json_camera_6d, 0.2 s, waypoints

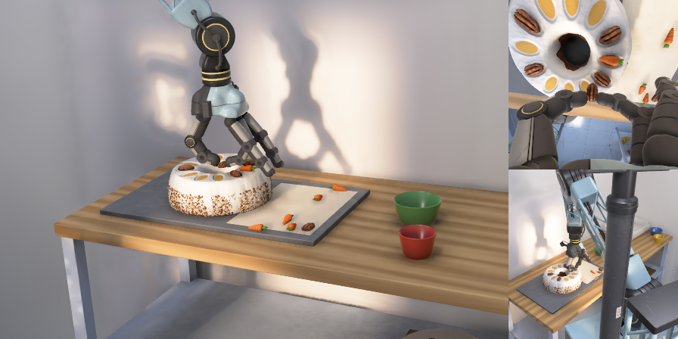R -64 -11 1793, 7 94 32, 93 6 -37, 12, tips 0 -21 158, 30 110 168, 0 15 160, -30 114 166. Base. Camera 669, -6 -95 -32
{"arm": {"position": [-0.064, -0.011, 1.793], "rotation": [0.370, -0.323, 0.871, 0.927, 0.059, -0.372], "gripper": 0.012, "thumb": [0.000, -0.021, 0.158], "index": [0.030, 0.110, 0.168], "middle": [0.000, 0.015, 0.160], "ring": [-0.030, 0.114, 0.166]}, "base": [0.000, 0.000, 0.000]}

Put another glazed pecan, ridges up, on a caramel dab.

{"arm": {"position": [-0.104, -0.015, 1.796], "rotation": [0.388, -0.315, 0.866, 0.920, 0.071, -0.386], "gripper": 0.000, "thumb": [0.000, -0.019, 0.157], "index": [0.030, 0.111, 0.168], "middle": [0.000, 0.012, 0.159], "ring": [-0.030, 0.117, 0.164]}, "base": [0.000, 0.000, 0.000]}
